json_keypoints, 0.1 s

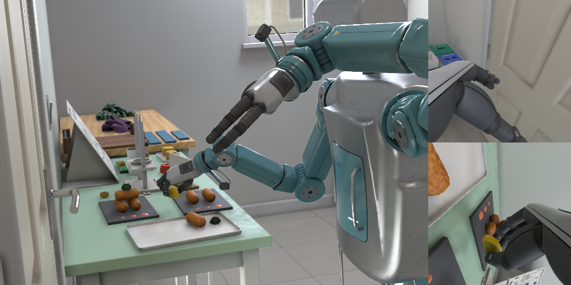R 533 -432 72, 25 -69 -68, 97 23 12, 19, tips 15 29 125, 22 64 126, 4 63 125. L 465 329 378, 73 -21 -65, -25 -97 3, 96, tips 15 12 123, 21 -106 124, 4 -106 125. Base. Camera 564 1204 537, -10 -98 -20, -99 11 -5
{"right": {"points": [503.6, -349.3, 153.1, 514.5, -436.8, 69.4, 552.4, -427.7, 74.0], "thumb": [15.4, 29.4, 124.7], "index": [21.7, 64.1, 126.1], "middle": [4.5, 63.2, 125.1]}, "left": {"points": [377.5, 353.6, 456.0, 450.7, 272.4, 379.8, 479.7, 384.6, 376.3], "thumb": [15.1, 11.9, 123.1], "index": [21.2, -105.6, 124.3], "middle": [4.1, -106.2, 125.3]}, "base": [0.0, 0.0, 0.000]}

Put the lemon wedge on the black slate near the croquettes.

{"right": {"points": [510.9, -362.2, 154.6, 514.2, -450.4, 72.4, 538.2, -448.6, 75.1], "thumb": [16.7, 34.5, 123.6], "index": [21.2, 59.0, 125.1]}, "left": {"points": [377.4, 353.8, 456.2, 450.6, 272.5, 380.1, 479.6, 384.8, 376.5]}}
